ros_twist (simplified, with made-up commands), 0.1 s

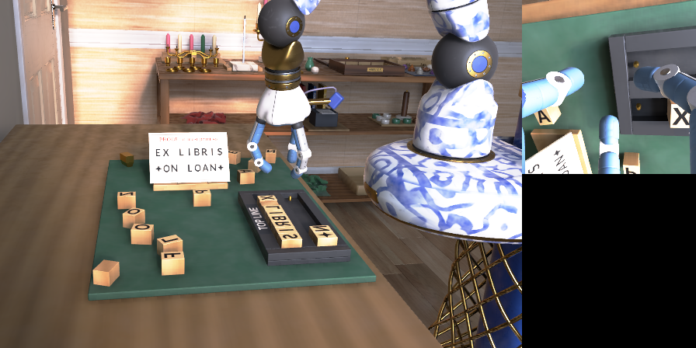R 381 3 80, -12 -16 -98, 60 78 -20, 46, tips 0 -31 146, 27 15 147, -27 16 146. Base. Camera 624 927 377, -20 -93 -32, -98 20 5

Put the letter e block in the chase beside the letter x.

twist: {linear: {x: -0.031, y: -0.110, z: 0.009}, angular: {x: 0.06, y: -0.08, z: -1.50}}
gripper: {position: 0.046}
thumb: {thumb_x: 0.000, thumb_y: 0.000, thumb_z: 0.000}
index: {index_x: 0.000, index_y: 0.000, index_z: 0.000}
middle: {middle_x: 0.000, middle_y: 0.000, middle_z: 0.000}
cmd_vel: {linear: {x: 0.000, y: 0.000}, angular: {z: 0.00}}
